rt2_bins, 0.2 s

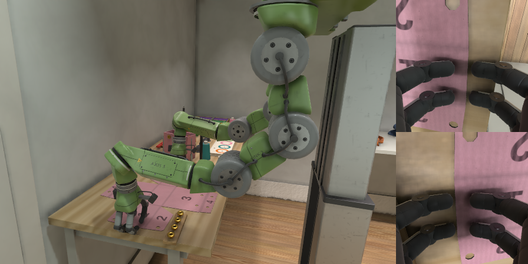R 497 -249 -7, -1 19 -98, -5 98 19, 16, tips 18 -16 131, 18 16 130, -18 16 131, -18 -15 131. L 472 173 -8, 1 -19 -98, -6 98 -19, 16, tips 18 16 131, 18 -15 131, -18 -15 131, -18 16 130. Base. Camera 74 786 487, 29 -92 -25, -95 -30 2

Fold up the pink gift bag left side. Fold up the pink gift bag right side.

0 128 133 128 128 128 128 223 128 128 128 128 128 128 128 128 128 128 128 128 128 124 128 128 128 128 222 128 128 128 128 128 128 128 128 128 128 128 128 128 128 128
